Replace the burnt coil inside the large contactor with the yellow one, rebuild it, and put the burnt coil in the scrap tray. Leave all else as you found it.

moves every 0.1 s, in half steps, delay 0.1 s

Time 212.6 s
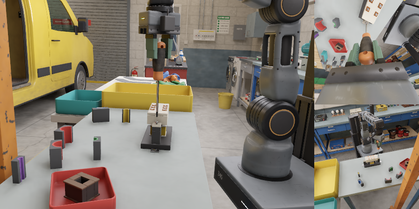C512 R502512436501600500584499555031e585474449

R500500500500426500500
R499500501499404499500
R501498501499392499500
R500498500500390500500
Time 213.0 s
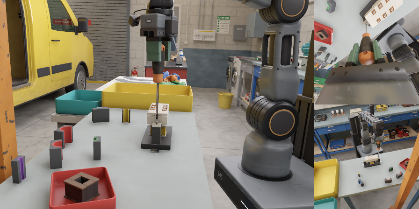C512 R502513436501600500546499589031e585474449

R500500500499392501500
R499500501499392501500
R499500501500392500500
R500498500500390500500
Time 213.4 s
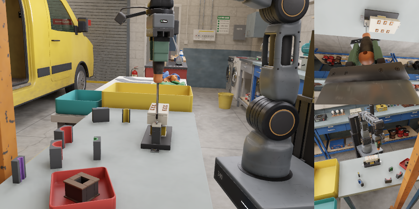C512 R502513437500600501468499595031e585474449

R500500500500390500500
R500500500500390500500
R500500500500390500500
R500498500499390499500
